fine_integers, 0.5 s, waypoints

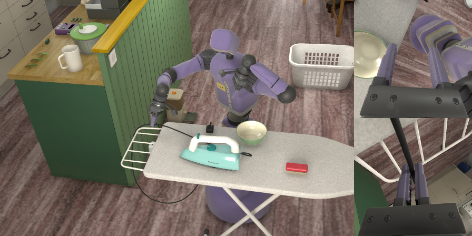R 533 -54 937, 50 6 -86, 76 44 47, 5. L 222 181 1077, 32 -26 -91, -57 -82 3, 44. Camera 1345 1321 2194, -45 -65 -61, -77 63 -9
53295,-5432,93708,14009,22993,4564,505,22174,18130,107733,28015,-8584,5799,4409

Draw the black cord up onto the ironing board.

42594,-9677,95966,19091,21896,4302,442,22163,18100,107746,28026,-8583,5804,4409
